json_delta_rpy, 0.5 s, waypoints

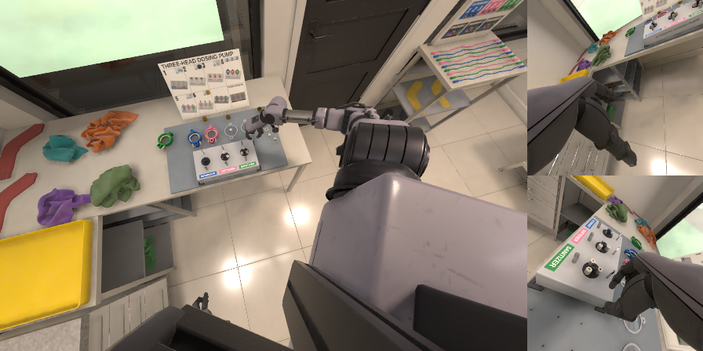R 382 -486 925, 2 2 -100, 91 41 2, 13, tips 15 27 124, 22 66 126, 5 43 74, -11 40 66, -27 38 59. L 250 240 1022, 0 0 -100, -94 34 0, 96, tips 15 12 123, 26 -105 124, 5 -106 125, -16 -106 122, -40 -102 103. Base. Camera 177 -49 1732, 10 -30 -95, -94 -33 0

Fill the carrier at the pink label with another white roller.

{"right": {"position": {"x": -81.9, "y": -75.8, "z": -40.1}, "rotation": {"roll": -0.9, "pitch": 0.8, "yaw": 0.0}, "thumb": {"thumb_x": 0.1, "thumb_y": 0.0, "thumb_z": 0.0}, "index": {"index_x": -0.1, "index_y": -0.2, "index_z": -0.7}, "middle": {"middle_x": 0.0, "middle_y": 0.0, "middle_z": 0.1}, "ring": {"ring_x": -0.2, "ring_y": 0.0, "ring_z": 0.1}, "little": {"little_x": -0.1, "little_y": 0.0, "little_z": 0.1}}, "left": {"rotation": {"roll": 0.1, "pitch": 0.0, "yaw": 0.0}}}
